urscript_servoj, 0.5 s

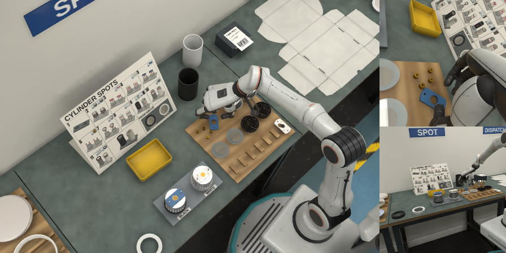R joints 17 12 104 25 61 -100, 616 -40 39, 0 0 -100, 72 69 0, 27, tips 24 33 155, 23 100 156, 9 62 106, -14 57 94, -30 55 84. Torso joints 325. Base. Camera 214 678 1566, 26 -36 -89, -76 -65 4
servoj([0.3009, 0.2041, 1.8211, 0.4405, 1.0625, -1.7497])
rq_move(205)
set_thumb([0.024, 0.033, 0.155])
set_index([0.023, 0.100, 0.156])
set_middle([0.009, 0.062, 0.106])
set_ring([-0.014, 0.057, 0.094])
set_little([-0.030, 0.055, 0.084])
set_torso([0.325])
set_base([0.000, 0.000, 0.0000])

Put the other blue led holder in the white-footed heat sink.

servoj([0.3014, 0.2442, 1.8706, 0.5178, 0.9828, -1.8069])
set_thumb([0.023, 0.033, 0.155])
set_middle([0.009, 0.061, 0.106])
set_little([-0.030, 0.055, 0.085])
